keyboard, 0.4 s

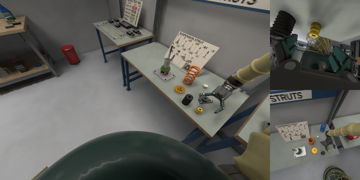R 486 575 333, -67 58 -46, 56 -1 -83, 105. Base. Camera 660, 0 77 64, 100 0 0

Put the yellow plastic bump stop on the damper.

> a18 f11 s2 x42
